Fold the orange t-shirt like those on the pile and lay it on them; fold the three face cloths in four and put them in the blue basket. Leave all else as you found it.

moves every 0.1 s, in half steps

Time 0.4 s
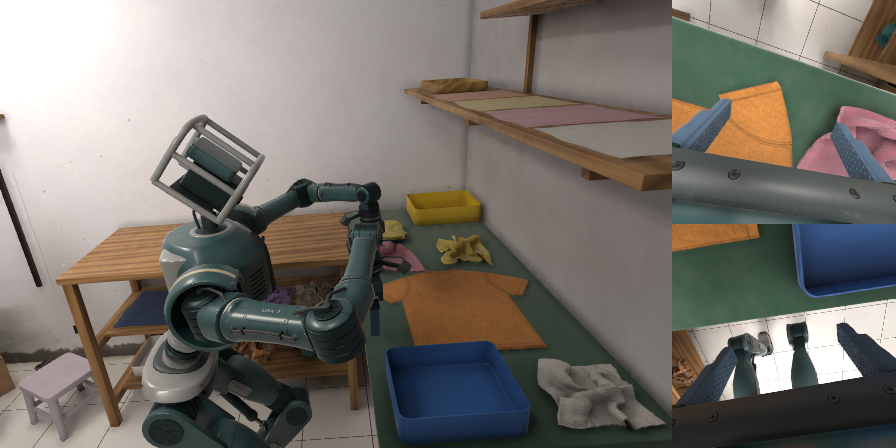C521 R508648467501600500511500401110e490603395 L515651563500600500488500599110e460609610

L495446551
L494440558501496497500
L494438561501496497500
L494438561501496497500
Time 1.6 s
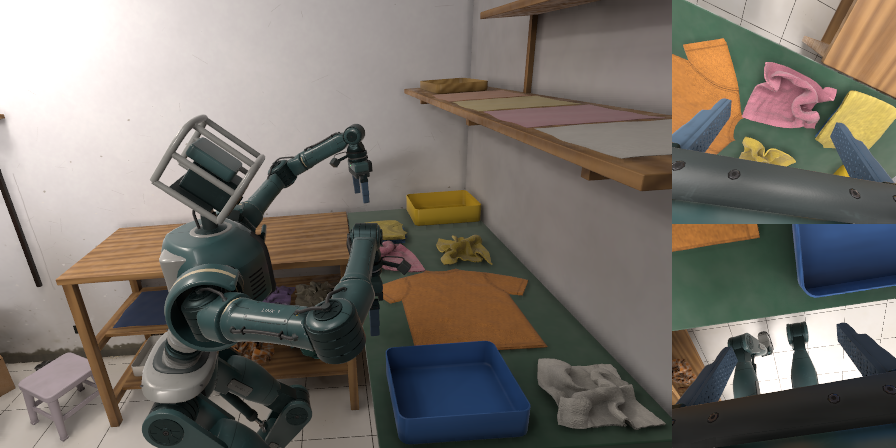C521 R508648468501600500511500401110e490603395 L511611601507600501479500598110e443591615

L494438558503496496500e481450487
L494438561501496497500e483452484
L494438561501496497500e491454480
L495446554501496497500e498462481
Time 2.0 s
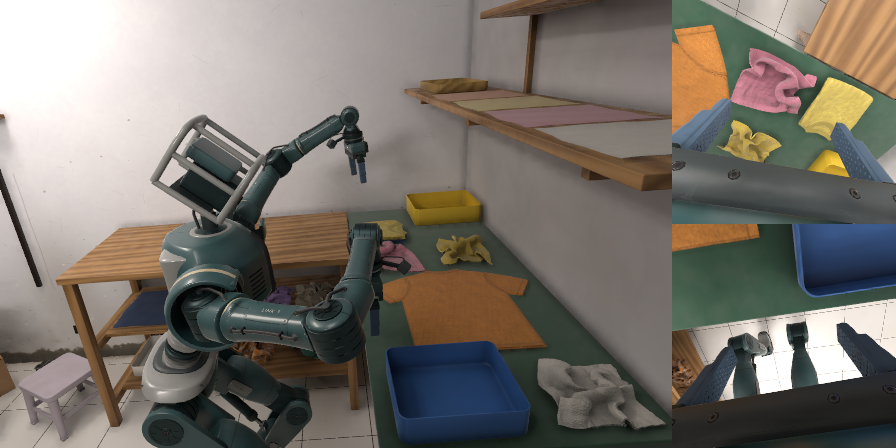C521 R508648468501600500511500401110e490603395 L510598614509600502476501597110e440581612

L497458539
L499476525502498499500
L501490511
hold
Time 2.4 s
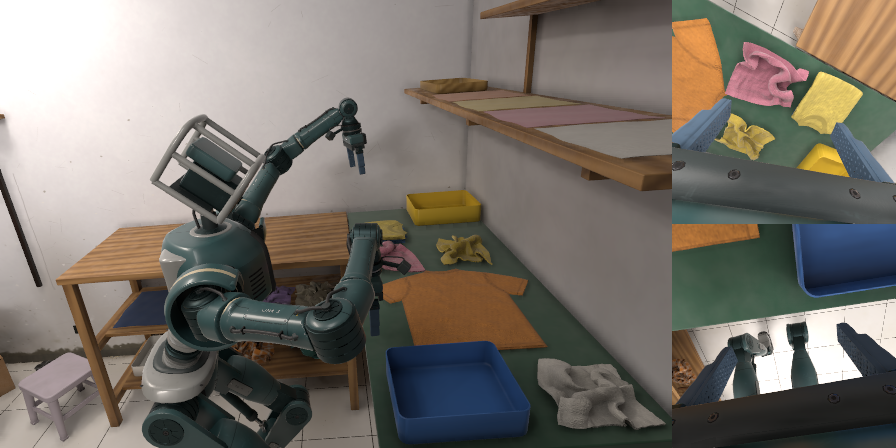C521 R508648468501600500511500401110e490603395 L510593619509600502475500597110e441577609

hold
L500502500500502500500
L500502500500508500500
L499502498502516499495
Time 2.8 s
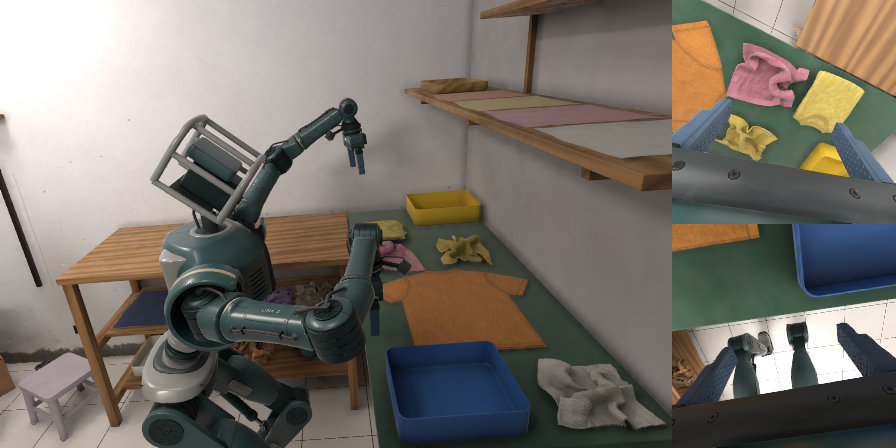C521 R508648468501600500511500401110e490603395 L510593619509600502479500598110e441577609

L501504497503526501500
L501504497501532502496
L501504497501534502500
L499504498501534502497
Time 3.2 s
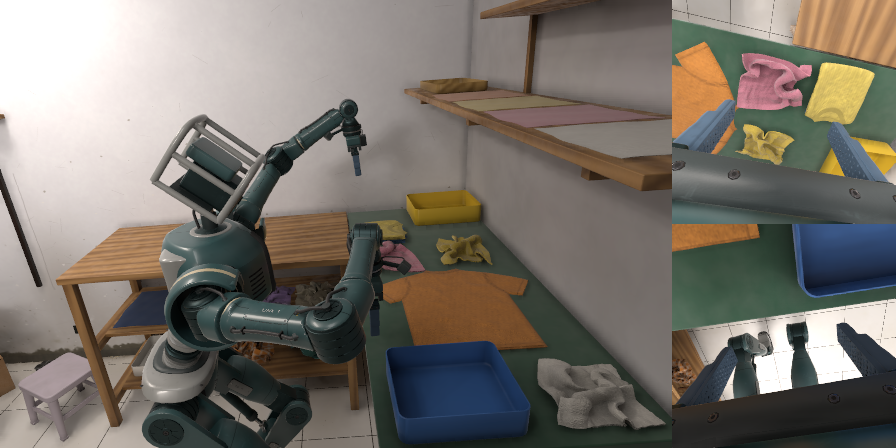C521 R508648468501600500511500401110e490603395 L510594618509600501503499600099e441578610

L499504498503536501500
L499506498503536501497
L499506498501534502500e500498500
L502504499501534502497
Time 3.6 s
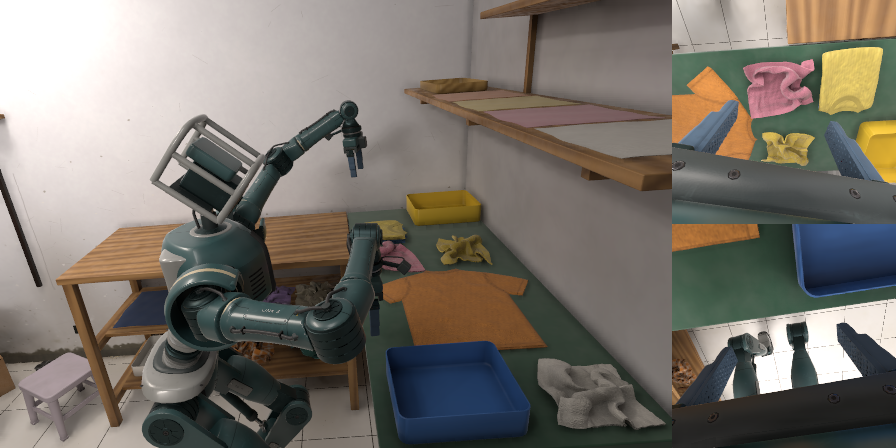C521 R508648468501600500511500401110e490603395 L509595618508600500526498596096e441579610

L501502497503534501500
L499504498503534501497
L499506498501534502500e499498498
L500506500501534502497
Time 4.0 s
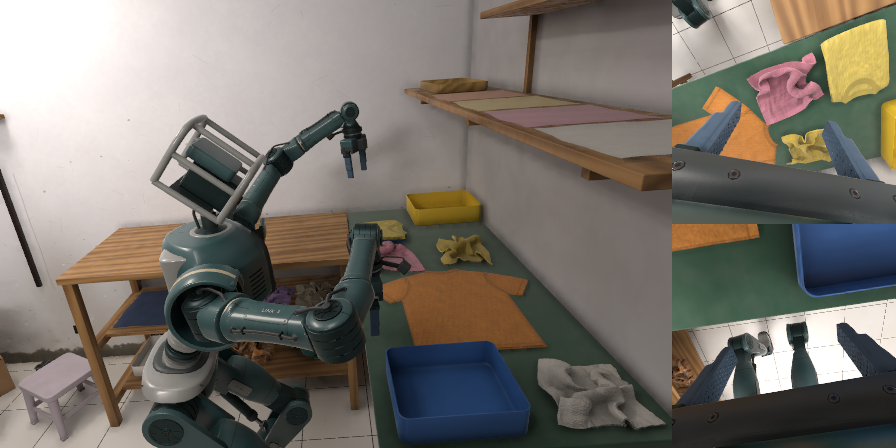C521 R508648468501600500511500401110e490603395 L510596617507600499553497585087e441579610

L499504498501536502500
L499504498501536502497
L500504500503534501500e500496500
L499504498503534501497
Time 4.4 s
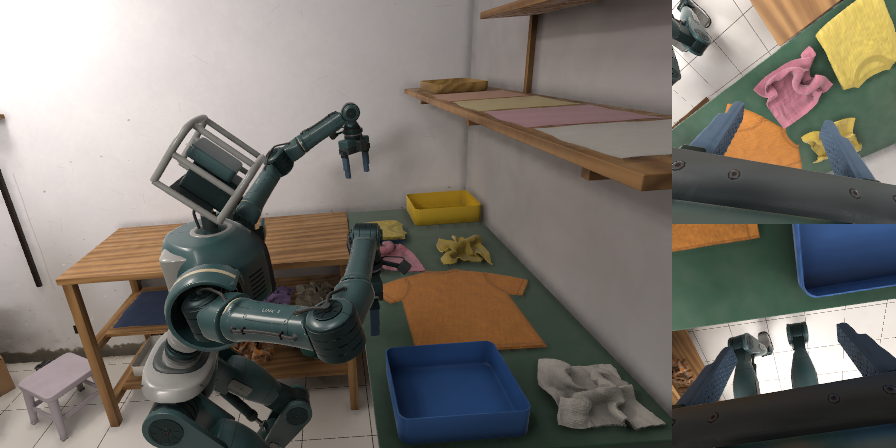C521 R508648468501600500511500401110e490603395 L509597617506600499574497567081e442579610

L500504496503534501500
L502506499501534502497
L500504500501534502500e501496497
L499504498501534502496
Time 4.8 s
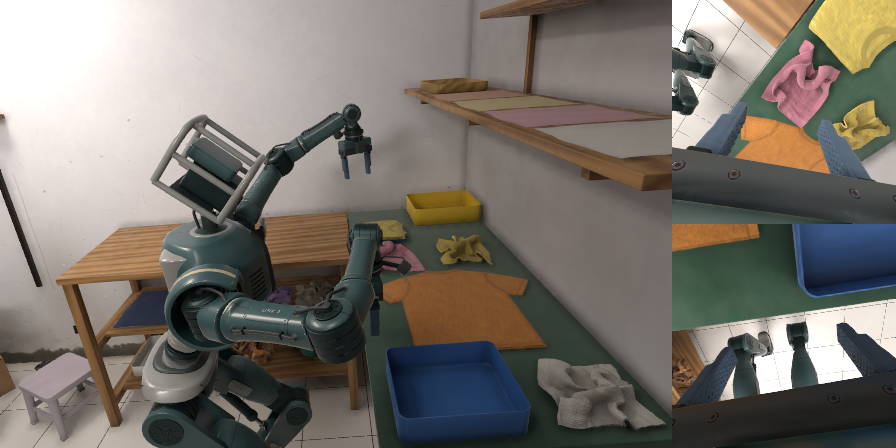C521 R508648468501600500511500401110e490603395 L509598617504600498589497546074e442579610

L499502498503536501500
L500504500503536501497
L499504498503534501500e500496500
L499504498501534502497
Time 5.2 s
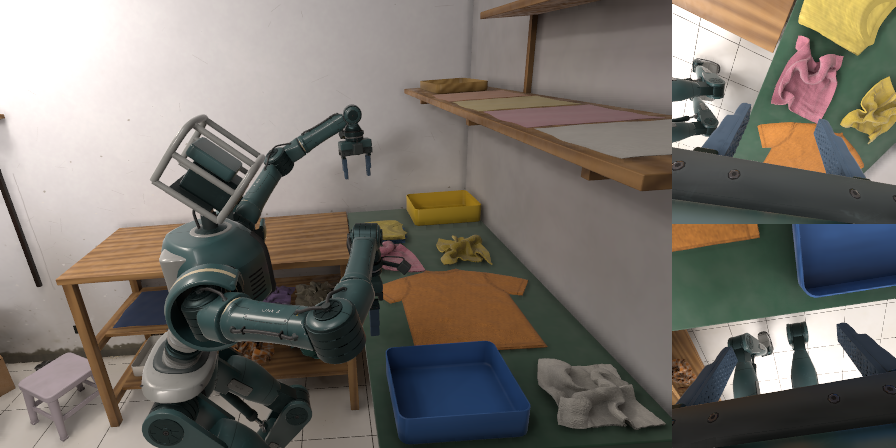C521 R508648468501600500511500401110e490603395 L509599616503600499598497520068e442579610

L501504497501534502500
L500506500501534502497
L500504500503534501500e499498498
L499504498503536501497
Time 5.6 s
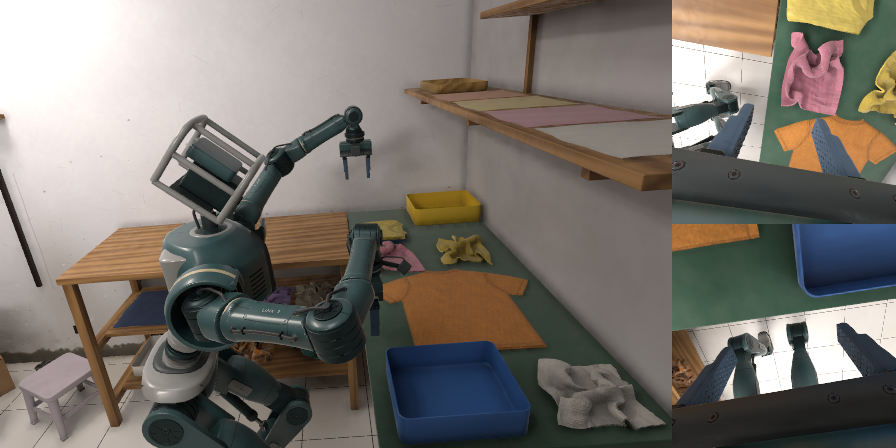C521 R508648468501600500511500401110e490603395 L509600616502600499600498494062e442579610

L499504498503536501500
L500504500501534502500
L500504500501528502500
L499502498501520502500e497496499
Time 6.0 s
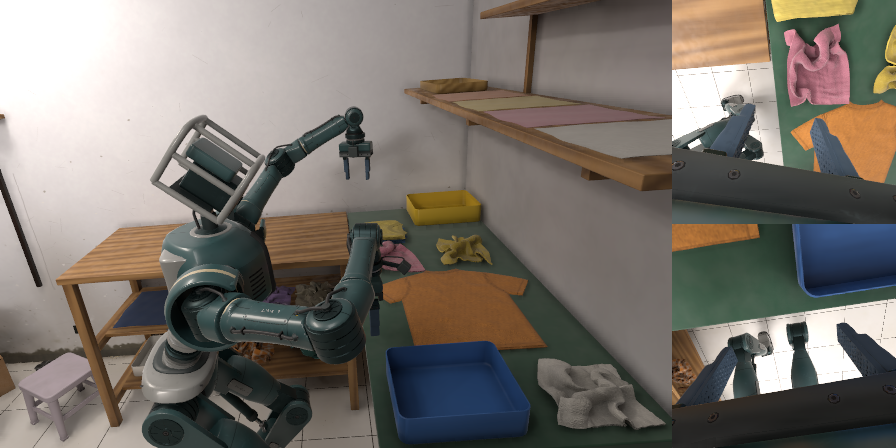C521 R508648468501600500511500401110e490603395 L509601616500600500596500471062e443580610

L499502498500510500500
hold
L501500502500500500500
hold
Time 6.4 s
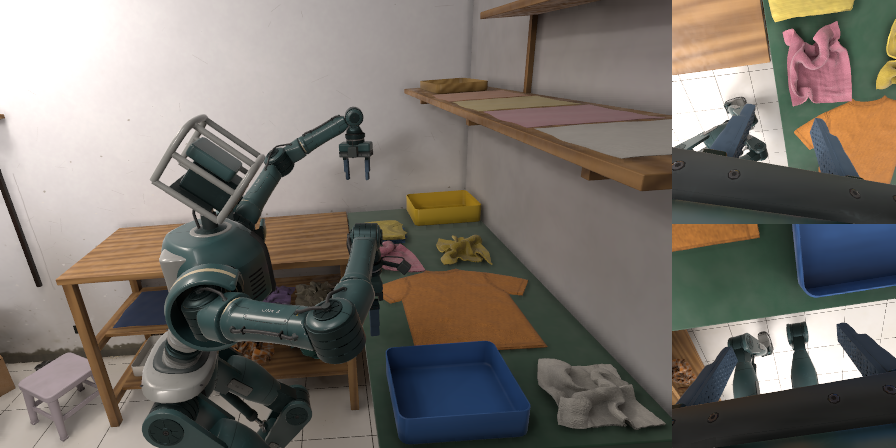C521 R508648468501600500511500401110e490603395 L509601616500600500595500468062e442579610

hold
R505502502500508500497 L501510488500498500497
R512504503500516500491 L504522476500496500500
R520506504500524500500 L508536465500494500500
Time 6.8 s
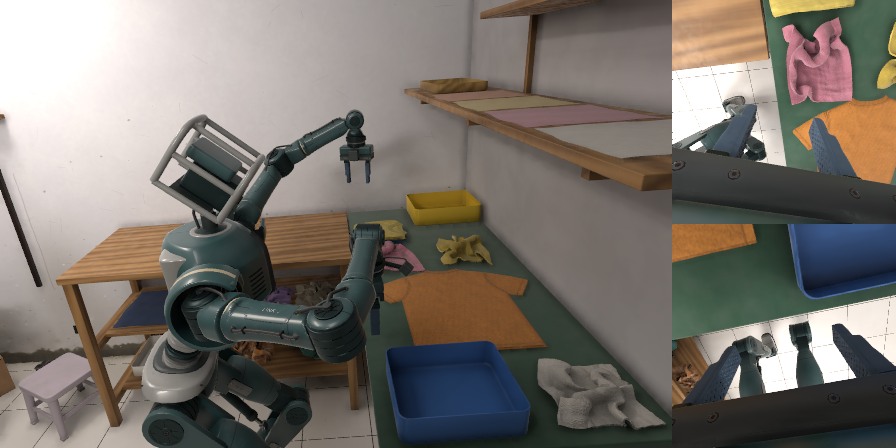C521 R510648468501600500503500400101e491603395 L510604613500600500595500470059e442580611

R522508505500532500494 L509544458500494500500
R523508507500534500500 L510546455500492500500
R525508506500534500495 L509546454500492500497
R525508506500534500500 L509546454500492500500e501506502
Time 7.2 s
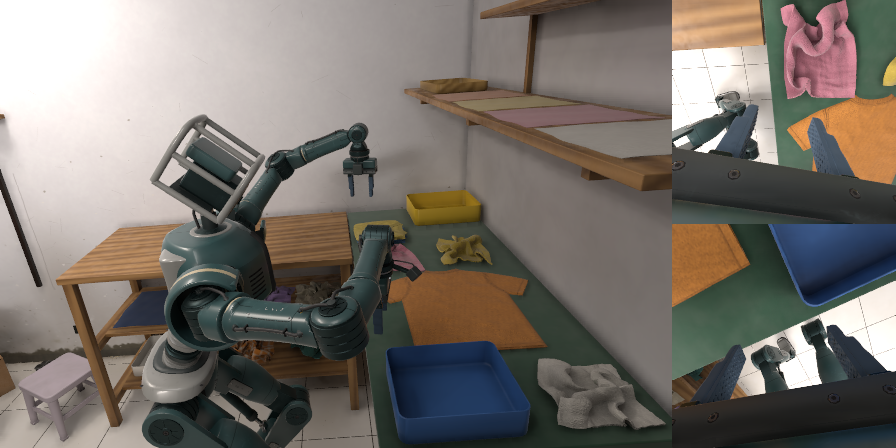C521 R515650469500600500477500403090e492603397 L512614603500600501597500475056e442584613

R523508507500534500494 L509546454498494501500
R523508507500532500500 L509544454498494501500
R524508504500532500494 L510544455500492500497
R525508506499534498500 L510546455500492500500
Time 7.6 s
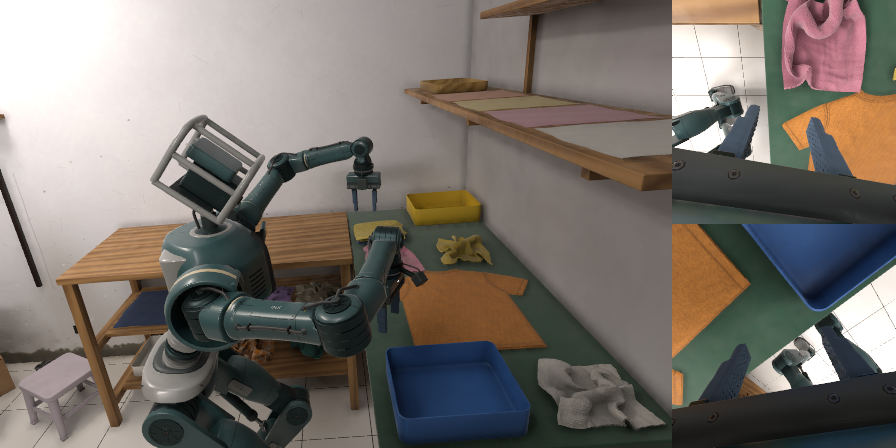C521 R520652470500600500454500411078e494604400 L514624593500600501598500481053e444585612

R525508506499534498495 L509546454499492498500
R525508506500532500500 L509546454497494499500
R525508506500532500494 L512544455498494501500e518500491
R523508507500534500500 L512546455500494500500e519498489
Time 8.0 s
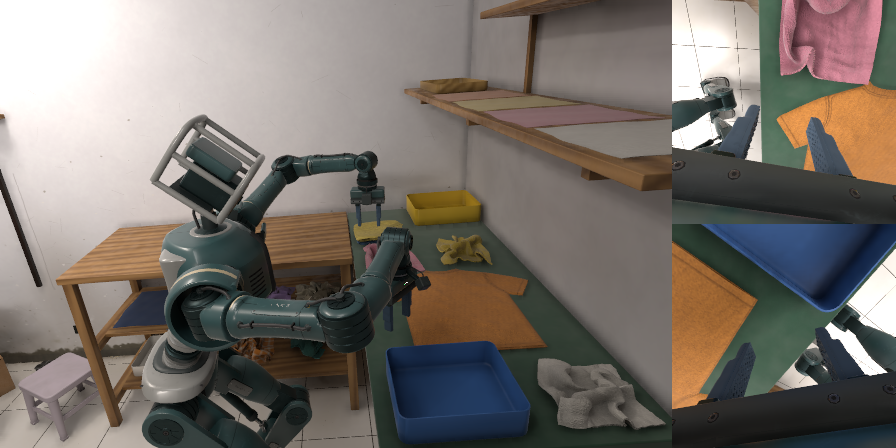C521 R525653472500600500435500424067e495604403 L516633584500600500599500485053e447586611

R522508505500534500494 L509546454500492500497e520502491
R522508505500534500500 L509546454500492500500e523506489
R525508506500534500495 L509544454500492500500e524504486
R525508506500532500500 L510546455500494500500e524506486
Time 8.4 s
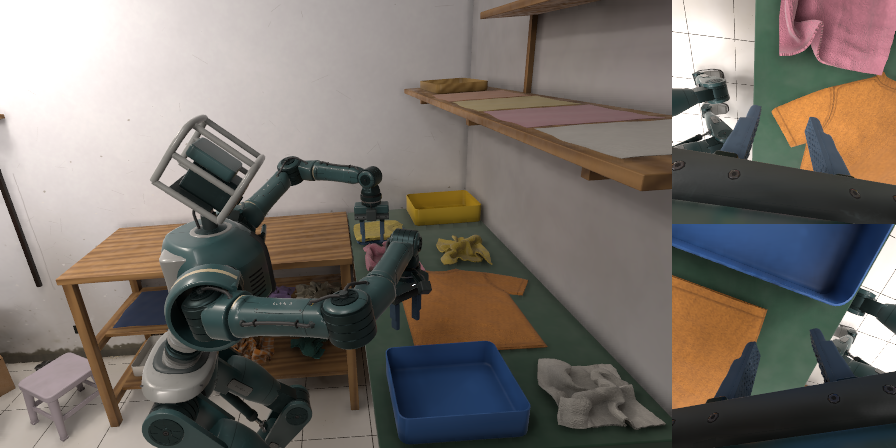C521 R531655473500600500416500446056e496605406 L518644573500600501600500492050e452587609

R525508506499532498494 L510546455497494499497e526506485
R523508507499534498500 L509546454498492501500
R525508506500534500494 L509544454500492500500
R525508506500532500500 L511544453500494500500
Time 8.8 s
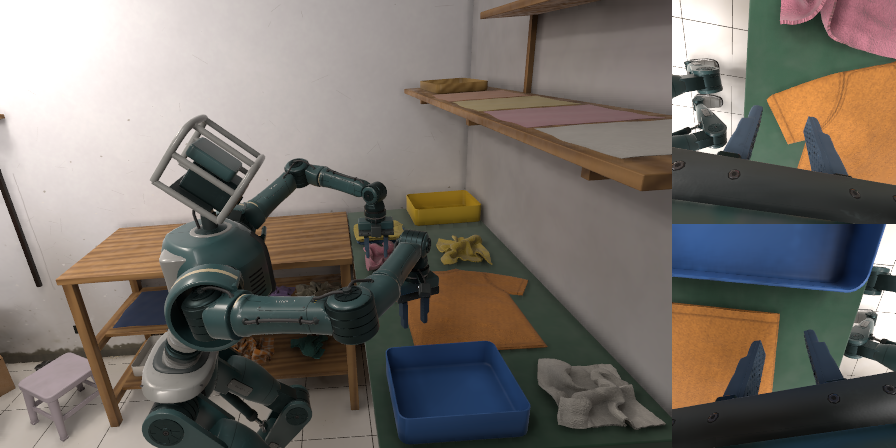C521 R537657474500600500405500469044e498605409 L520654563500600501600500497047e459588605

R523508507500532500495e506498517 L510546455500494500500
R522516505500532500500e505500515 L508550465499494498500
R521528503500528500500 L504554476499496498500
R519554502500522500500 L501560488
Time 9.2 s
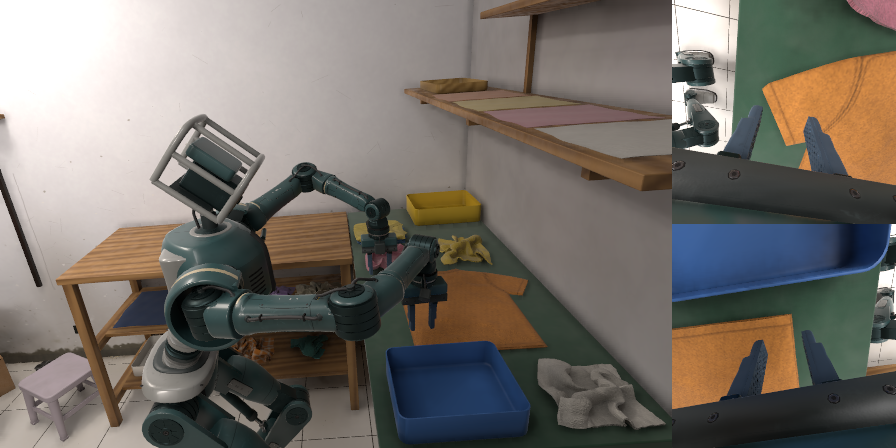C521 R541660475499600500401499489039e499606413 L522664556500600501600500501047e465591601

R516574501501516497496 L501562497
R513572500499512498500 L500554500e510518497
R509554500500508500500 L500538500e510510493
R504528500500504500500 L500518500
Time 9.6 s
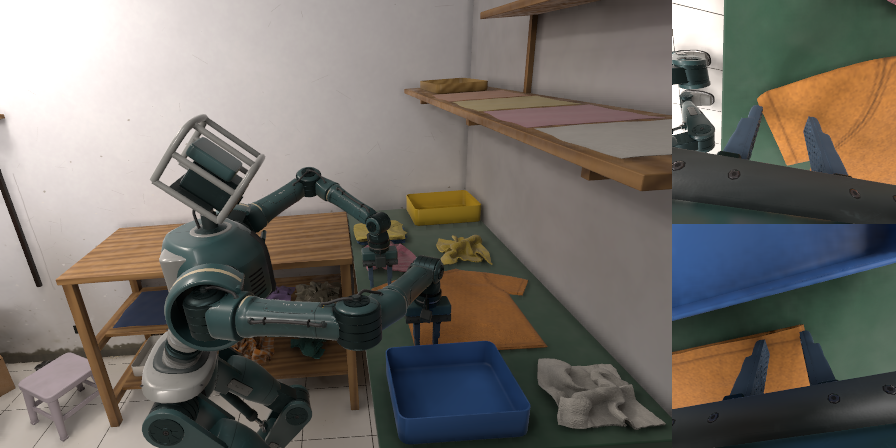C521 R544675475500600500400500499035e500613415 L522676556500600501600500501047e467596600

L500506500
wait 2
R500500500
R501504502 L500504500
R500508504 L500508500
